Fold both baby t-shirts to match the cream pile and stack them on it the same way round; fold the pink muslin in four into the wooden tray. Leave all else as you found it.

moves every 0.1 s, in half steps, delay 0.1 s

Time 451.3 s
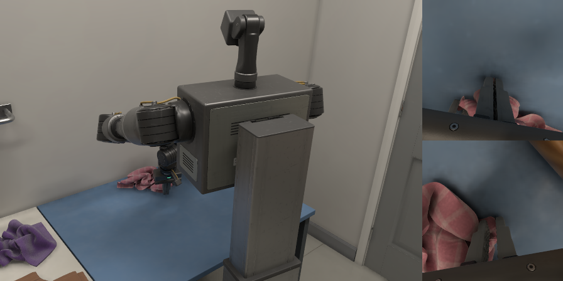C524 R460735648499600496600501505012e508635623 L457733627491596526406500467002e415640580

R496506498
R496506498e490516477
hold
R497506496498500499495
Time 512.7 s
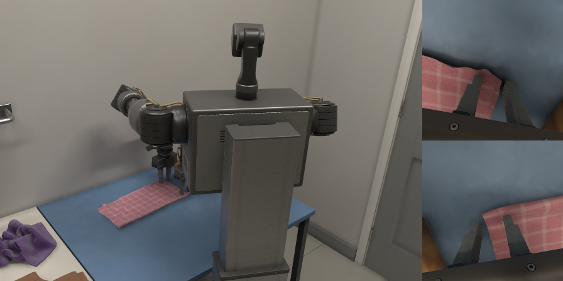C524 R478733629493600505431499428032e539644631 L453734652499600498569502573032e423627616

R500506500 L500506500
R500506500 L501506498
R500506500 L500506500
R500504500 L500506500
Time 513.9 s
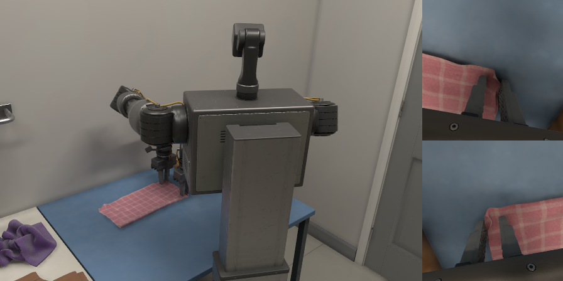C524 R477735628493600506431500427016e537645629 L452735651499600499569502573016e422627615

R497506496500500500496 L496506495500500500496
R497506496 L496506495
R497506496500500500496 L493506496500500500496
R496506495 L493506496
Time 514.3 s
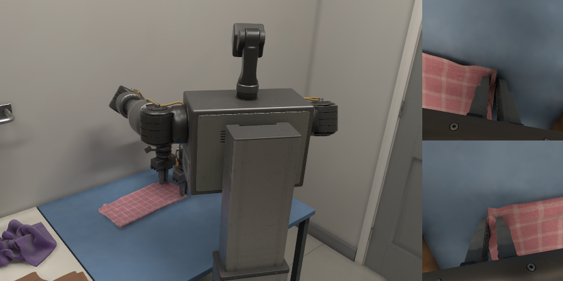C524 R476735628493600506431500427008e537645629 L452735650499600499569502573008e421627615

R497506494 L493506496
R497506494 L493506496
L493506496
hold
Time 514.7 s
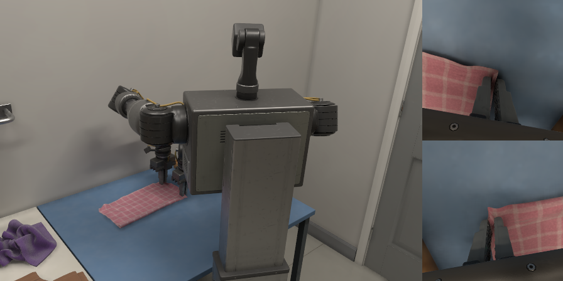C524 R475735627493600506431499427008e536645629 L451735650499600499569502573008e420627614

hold
hold
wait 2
R498506499498500499500 L497504501
R498504499498498499500 L497502501
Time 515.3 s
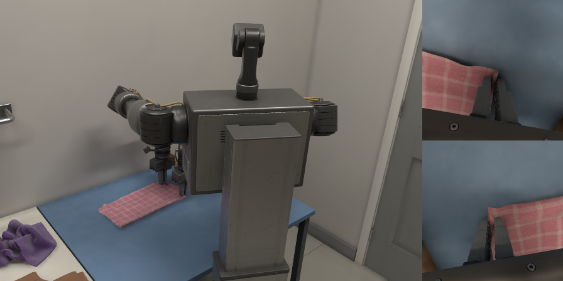C524 R475735627493600506431499427008e536645628 L451735649499600499569502573007e420627614

R500496500 L497494501500500500495
R502484501502500501495 L498482504502500501500
R500470504504502500500 L502470505504500500500
R502460505506502501500 L503460506504502500500
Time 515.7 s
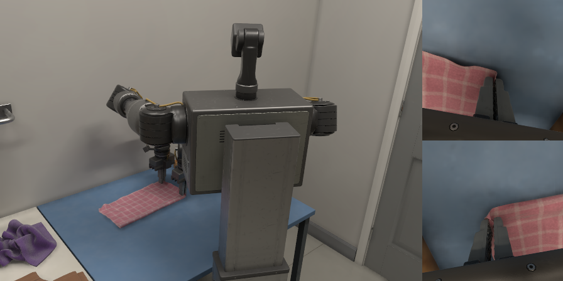C524 R475732627493600507431500427002e537643629 L451732650499600500569501573002e419625614

R503452511508502502500 L505450512504502500500
R507446517508504502500e508458520 L509446518505504498500
R509440522509506500500e503440520 L515442528505504498500
R511440526509506500500e503432520 L516440531505506498500
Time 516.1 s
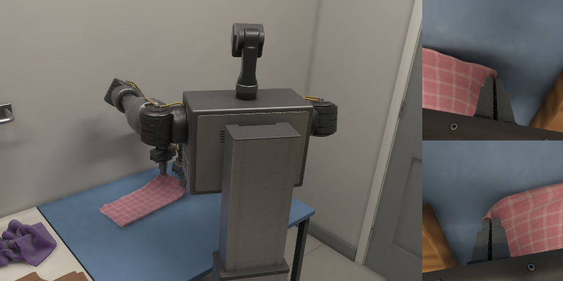C524 R476722630492599513430503429002e538635633 L453722653500600504570498571002e418618614

R510444523509506500500e505436516 L517442529505506498500
R510458519e505452512 L514456521505506498500
R506476510503502499500 L509474514
R502490505
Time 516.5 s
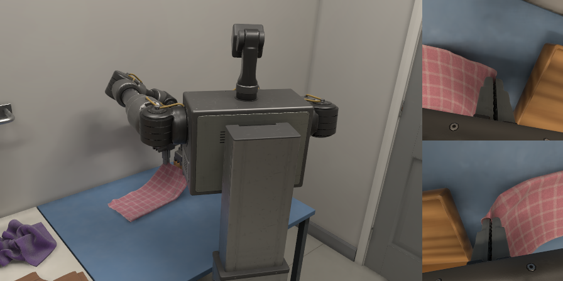C524 R478713634492598517428506431002e539625635 L455712658501600507573495568002e419612614

hold
hold
hold
hold
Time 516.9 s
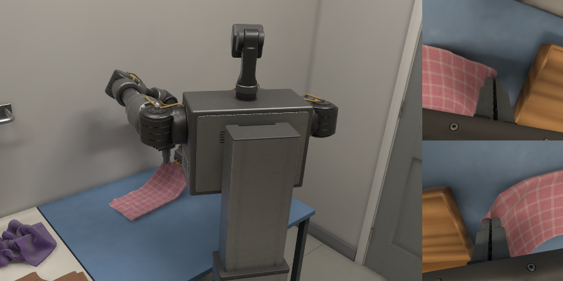C524 R478712634492598517428506431002e539625635 L455712658501600507573495568002e419612614

hold
R507486508504502502500 L508486511504500500500
R515470519506504501500e511466510 L516470522507502499500
R521454529511504501500e514446512 L525454531510504498500
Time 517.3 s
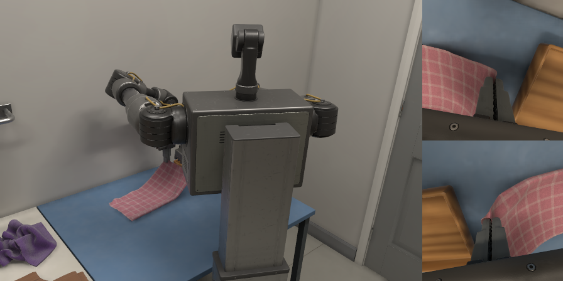C524 R479710636492598519427507432002e540623636 L456710660501600509573493568002e420610615

R524448533512504499500e511440510 L527446534512504499500
R526444536512506499500e512434508 L530442538513504500500
R531446536513506497500e517434506 L532446539512504499500
R533446540514506498500e519442507 L535446545513504497500
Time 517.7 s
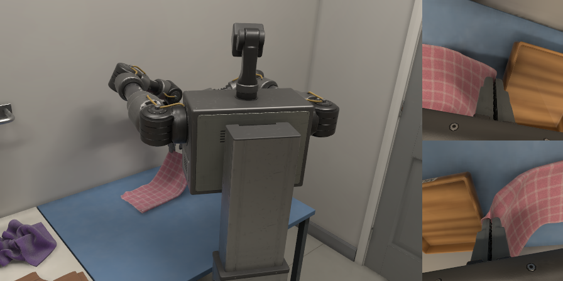C524 R484698643493596528424513436002e543609638 L462698668502598518575487565002e423603616

R537458537514504498500e518450505 L540460541513502497500
R542460542513504497500e519442503 L545458544515502497500
R550468544513504496500e527450505 L551468544515502497500
R555472546514504494500e536464509 L558472550516502495500
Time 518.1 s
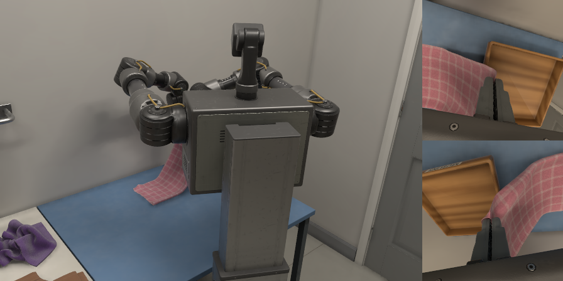C524 R493691651496593537423520440002e547599639 L471691676504596526576480562002e429601617

R559474551514502494500e530464507 L560474554517502493500
R561478552514502494500e526458502 L563476553515502492500
R558478550514502494500e528464503 L560478549514502494500
R550482539512502495500e525476504 L549482541512502495500
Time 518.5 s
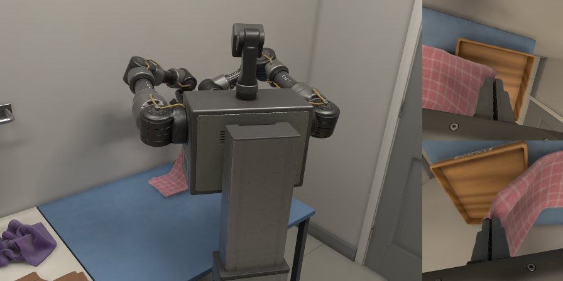C524 R504686661500589546423529443002e554592641 L483686687509593536575470559002e437601620

R538486531509502496500 L537486533511502497500
R522494518 L520492517
R508498506503502499500 L508498506
R500498500
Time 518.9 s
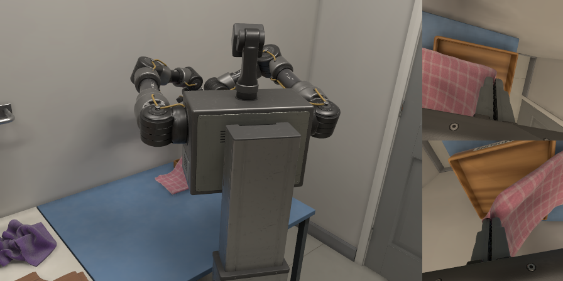C524 R510684666502587550423533445002e557590641 L488684691511591540575466557002e441601621

hold
hold
hold
hold
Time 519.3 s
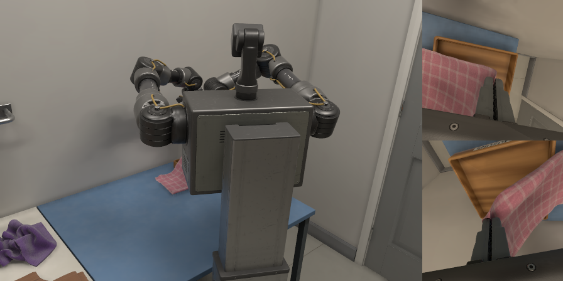C524 R510684665502587550423533446002e557590641 L488684691511591540575466557002e441601621

hold
R510500507503500499500 L508500506501500498500
R519500516504500497500 L519500515504500497500
R528502524506500497500 L531500523506500497500
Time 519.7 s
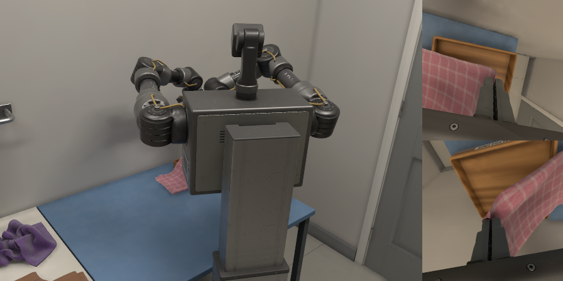C524 R511684667503586551423534446002e558590642 L490684692512591541575465556002e442602622

R533502528507500495500 L535502527509500496500
R538502531509500496500 L539502529509500496500
R537500533509500496500 L536502530509500496500
R536500530509500496500 L537500528509500496500
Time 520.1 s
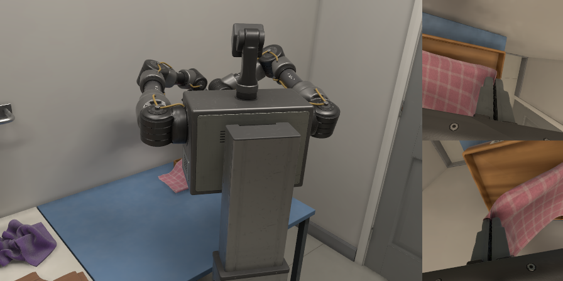C524 R518685673505583555424539448002e562590643 L497685698514588546574460554002e448604623

R536500530509502496500 L537502528511500497500
R535504527508502497500e516500504 L535504527510500498500
R533506528508500497500 L533506528508500497500
R533508528508500497500 L535508529509500496500
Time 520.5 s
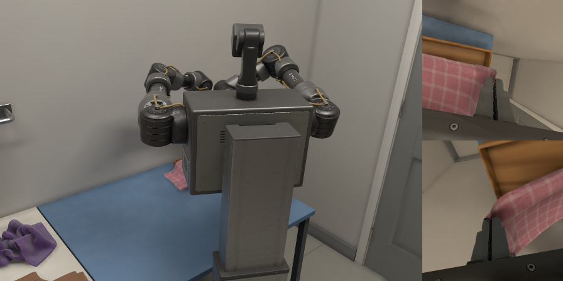C524 R525686679507580560425544451002e565591644 L504685704516585551573455552002e455608624

R535510529509502496500 L535512529509500496500
R534514526508502497500 L534514526508500497500
R530514525508500497500 L530512525508500497500
R526510520505500498500 L524510519
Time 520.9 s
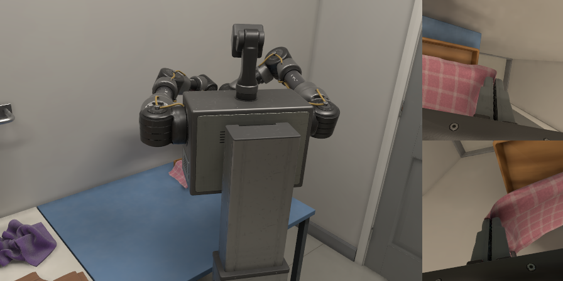C524 R532688684509576564425548454002e569594646 L511688709518581555572451549002e462613624

R518508514505500498500 L518508514505500498500
R510504507 L512504508
hold
hold
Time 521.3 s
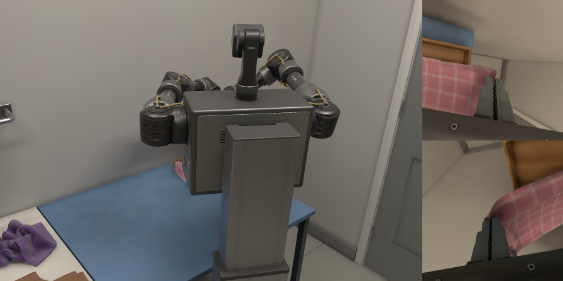C524 R534689686510575566426549455002e571595646 L514689712518580557572449548002e466615624

hold
hold
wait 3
R504502505503500499500 L504502502503500499500
R510504507504498497500 L508504506504498497500
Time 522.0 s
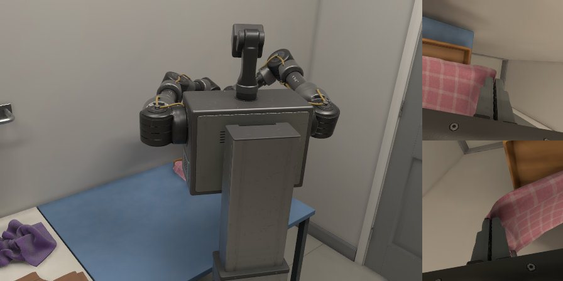C524 R534689686510575566426550455002e571595646 L513689712518580557572449548002e465615624

R517506511505498496500 L513506509505498496500
R519506512505498494500 L516506513507498495500
R521508515507498495500 L519508512507498495500
R520508517507498495500 L518510514507498495500
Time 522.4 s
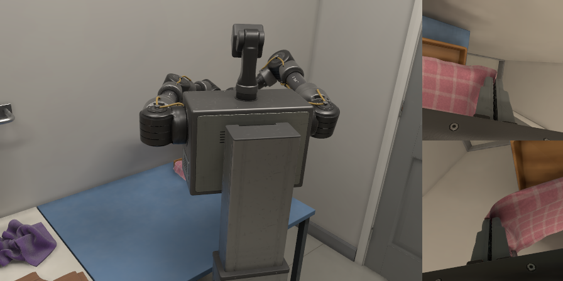C524 R538690689511572569428553456002e572597647 L516690714520577560569446547002e467618624

R522508518508498493500e512522506 L518508514507498495500
R521508515508498493500e517524506 L518508514509498496500
R519508515509498496500 L517508511507496495500
R519506515507498495500 L517506511507498495500
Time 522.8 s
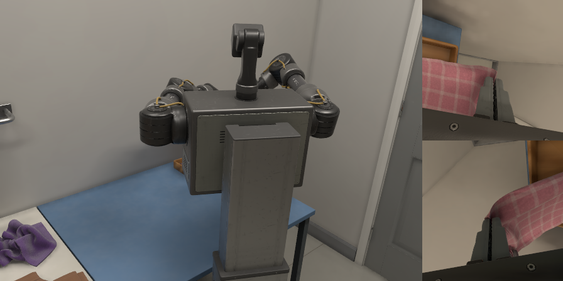C524 R542692692513568572431558457002e575601648 L520692716521573565567441545002e470622623

R515504510506500497500 L512504508505498496500
R510504507504500497500 L508504506504498497500
R505502503
hold
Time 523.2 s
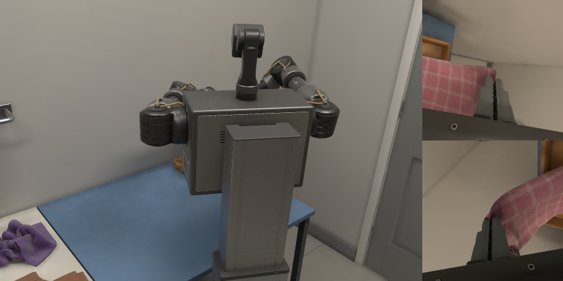C524 R545693694514565575433561459002e575602648 L522693718522571567564438545002e472624623

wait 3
R500500500
hold
R494502495498500499500 L495502497499502502500
R481506485493500501500 L485506490497504505500
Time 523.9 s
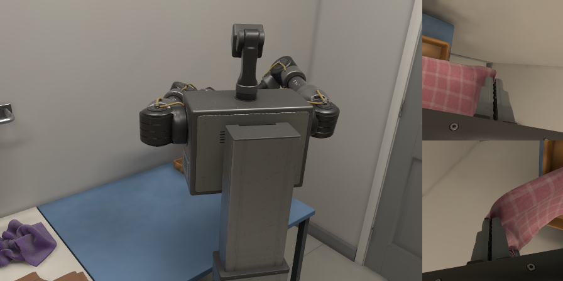C524 R545693694514565575433561459002e575602648 L522693718522571567564438545002e472624623

R465510475489502503500 L475510483494506508500
R457512469487502503500 L466512478493506510500e478482507
R454512467487502503500 L463512476490508511500
R454510467487500504500 L464510474490508511500
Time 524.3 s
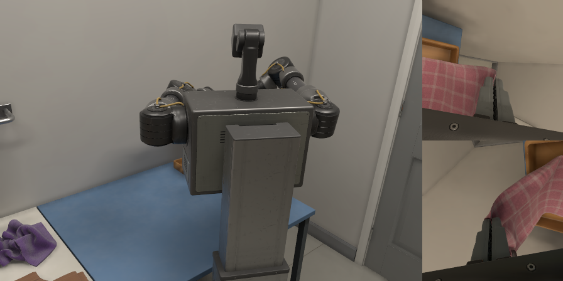C524 R538695689513570570431557455002e570603648 L517695715520575563570444544002e467621624

R456510468487500504500 L461510475488506510500
R456510468487500503500e468500492 L464512474489506508500
R457514471488500501500 L461514475488506505500
R457520474488500501500 L464518474489504503500
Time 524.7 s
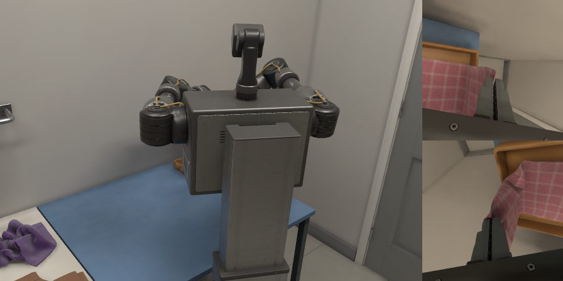C524 R529698683512577563430552451002e564604646 L510698710518580557575451545002e461618624

R462528474491500500500 L463526476490502502500
R465534475493500501500 L469536477493502501500
R467540476493500501500 L466542478493502501500
R466542478491500500500 L467542476493504501500
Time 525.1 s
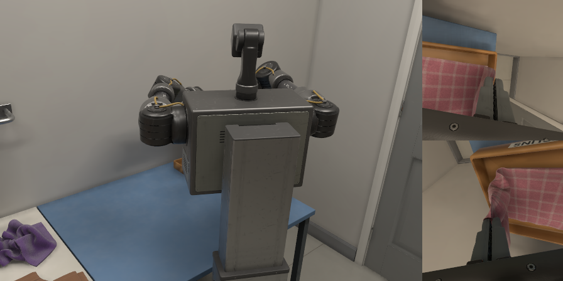C524 R522704678512580558430548448002e558610645 L502704705518584551576455546002e455620624

R465542477491500500500 L465542477491502500500
R465540475491500500500 L467542476491502500500
R464542474491500500500e466530487 L465542475490502502500
R465542475490500502500e467526485 L465542475490502502500
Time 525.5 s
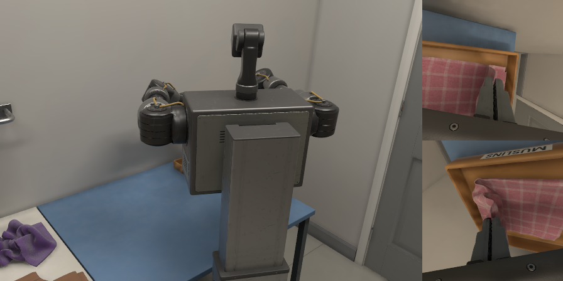C524 R515712673512584553430545445002e552616643 L496712701519587546577458547002e449624623

R465542475490500502500e470532484 L465542477490502502500
R466540478490500502500e480540487 L466540478490502502500
R466538478492500503500e480544487 L468536479492500503500
R469538477492500503500e486548488 L469538477492500503500
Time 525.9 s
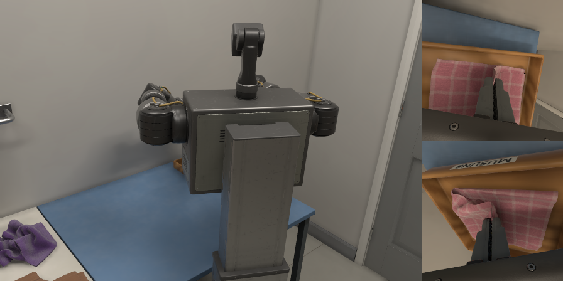C524 R508720669512587547429541442002e546624640 L489720696519590540578462549002e446628622

R469534477492500503500e482538486 L470534480493500501500
R471530478491500500500 L470530480491500500500
R474530480493500501500 L473530477491500500500
R477522484495500502500 L477522484493500501500
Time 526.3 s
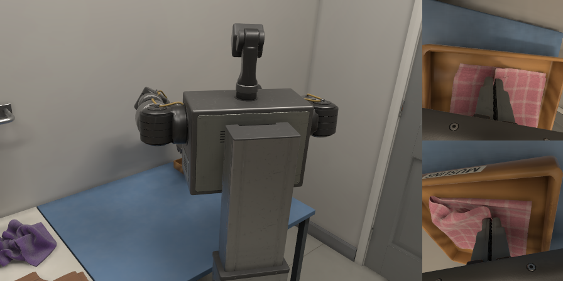C524 R501727664511590542429537440002e542630637 L483727692518592535579465551002e443631621

R488514489 L485514490
R494506495497500501500
hold
L501500498
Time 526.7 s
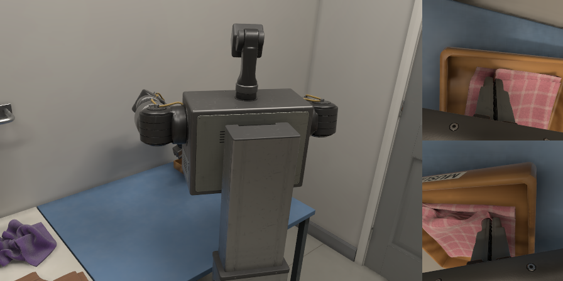C524 R499730663511591540428535440002e541632636 L480730690518593533579467552002e442632621

hold
L500500500499500502500
R499502497497500501500 L499502497496500503500
R499502497495500504511 L498504495495500506511
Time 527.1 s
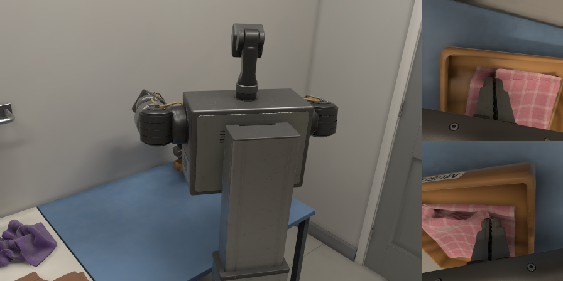C524 R499730663511591540428535439002e541632636 L480730690517593532579467552002e443632621

R499502497e512506506
Re512508504
hold
hold
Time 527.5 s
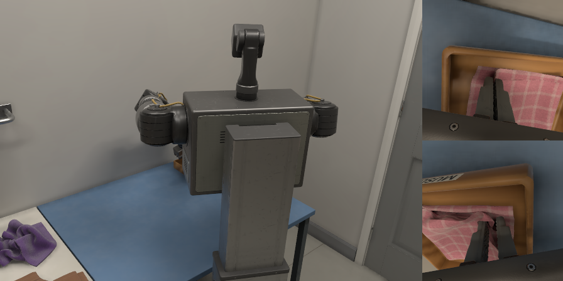C524 R499730662509592538428532439013e543633636 L480730689515594530580470553002e444632621

hold
hold
R500500500499500502500 L501500498499500502500
R501500498498500504505 L501500498498500504505
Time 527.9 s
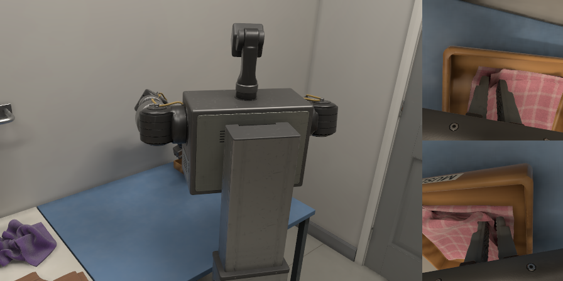C524 R499730662509592538428532439013e543633637 L480731689515594530580470553013e445632621

R499500497495500504500 L498500499495500506500
R496500498494498508500 L498500499494500508500
R495502497493498510500 L496502495493500510500
R496502495490498511500 L493502492492498512500
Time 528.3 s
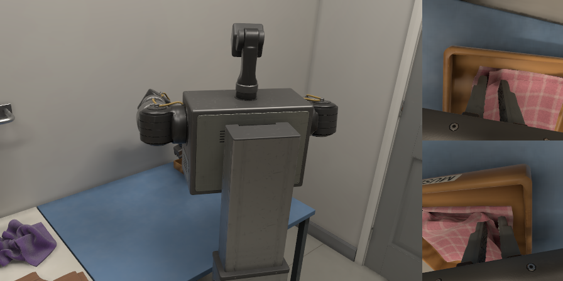C524 R498731662505594535427527437018e547633638 L479731689511596527581476554018e449632622

R491502491489498512500 L490502493488498514500
R491500491488498514500 L490500493488498514500
R489500490487498516500 L491500491488500514500
R492498494488498514500 L491498491488498514500
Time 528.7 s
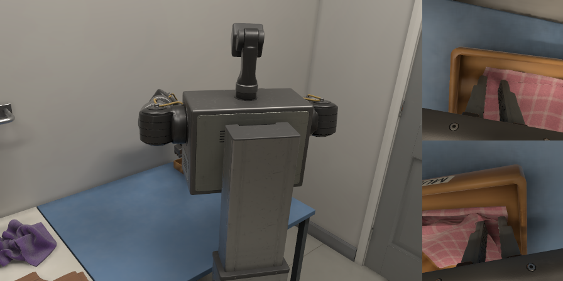C524 R496731660496596528426516435018e553633641 L477731687502598520582487556018e458632622

R490496493489498512500 L493496492489498512500
R492492494493498510500 L495490493493498510500
R497482494496498507500 L496482495496500507500
R496472495 L496472495e489484503
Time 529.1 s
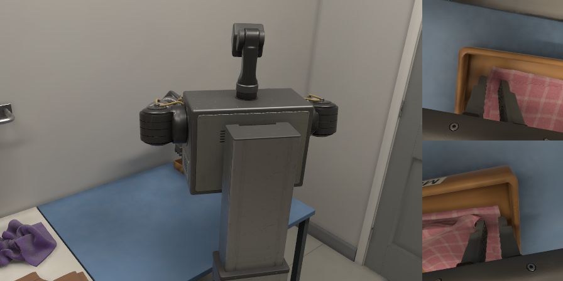C524 R495730659488597522426506433018e557633643 L476730686494599514582497557018e465633622

R497460496502500501500e504468509 L498460495501500503500e473474504
R499452493e501462507 L498450495
R503444490503500499500e501454507 L499442493503500499500
R503440486504500497500e502458505 L499440488504500497500
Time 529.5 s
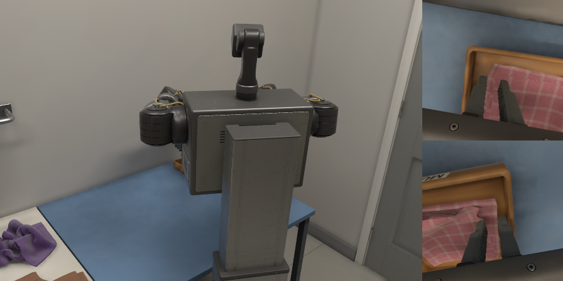C524 R495721658487597522426506433018e558626644 L476722685492599514582498557018e458626624

R505436482505502496500e498454504 L499434484505498496500
R505436478505502494500 L500436482504498493500
R507444479504500493500 L499442484504498493500
R506456485503500495500 L500456487504498493500
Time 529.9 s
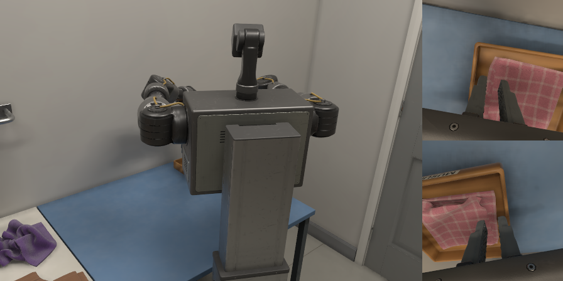C524 R496709654490596526426510434018e557617645 L475709682496598517581493558018e446615623

R505474491 L499474493
hold
hold
L502500501
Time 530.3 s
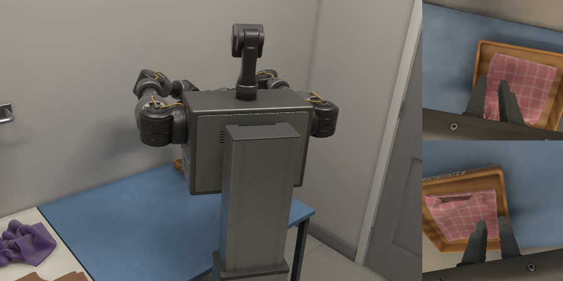C524 R496704652492596527426512434018e557615645 L475704681498598519581491559018e443613623

hold
R497494492 L494494490
R496484482498498499500 L486484475500498500500
R494472472494496499500e493470496 L474472459498496499500
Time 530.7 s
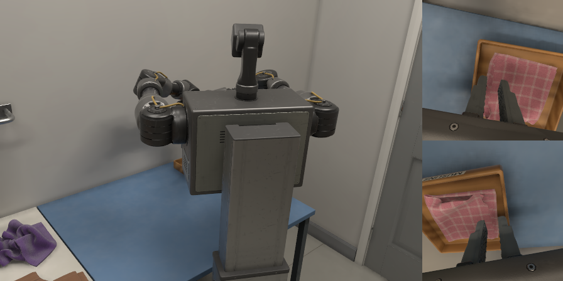C524 R496704652492596526426512434018e556614644 L475704680498598518581491559018e440612622

R494464463492494498500e489456494 L466466449496494498500
R494462459492494498500e492450494 L461462440496494498500
R493462453492494498500 L460460434496494500500
R493468452492492498540 L457468431496492500540
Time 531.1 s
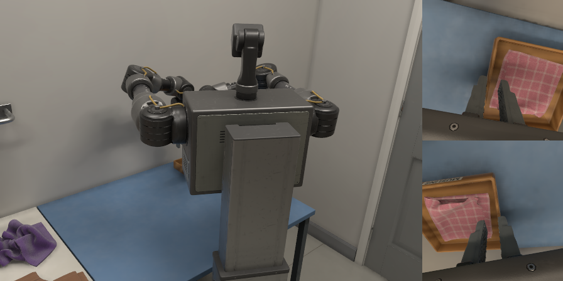C524 R495697645492597521429509431018e554605643 L468697669498599517578491562018e427606618

R492470451492492498540e488470492 L457470431496492500540
R491480448492492498540e481466488 L453480426494490499540
R490486445493490496540e476468485 L449486424494488499540e439468462
R488492440493488496540e474482484 L441492413492484498540e433470456
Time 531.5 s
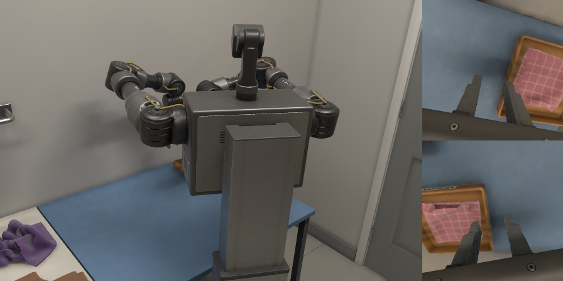C524 R493691634492598516433506426049e551599641 L459691655497599514574493567046e414601611

R488494435493488496540 L438494407492482498540e427482449
R487492433493486496539 L435494403493480496540e423490440
R487494430494484495500 L431494402492478498528e423494436
R487494433494486495500 L433496403492478498500e433484434
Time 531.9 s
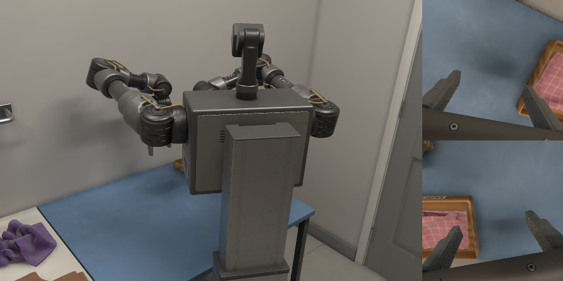C524 R491690622493599510440504420107e545598638 L446690636498600509565494576104e398598599

R489496438496488495500 L439494412492478498500e444478438
R492498446495488497500 L449498424492482498500e454486445
R492496458495490497500 L461496440494486499500
R496498473496494498500 L474498459496490500500
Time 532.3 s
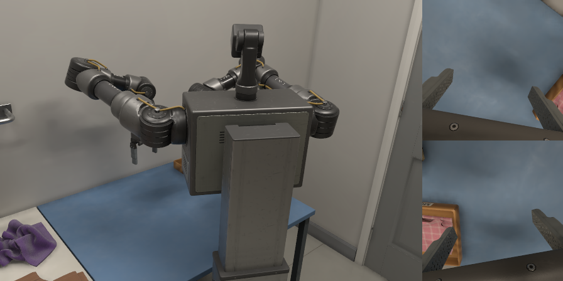C524 R488689609495600507448503415110e539597634 L435689619498600504554497584110e388595587

R497500487
L497500496
hold
hold
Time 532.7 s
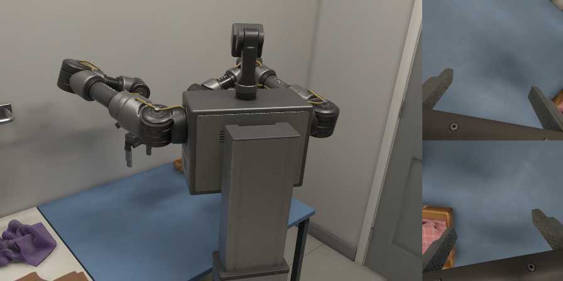C524 R488689607496600506449503414110e538598634 L432689616498600503551498586110e386596585

hold
hold
hold
hold
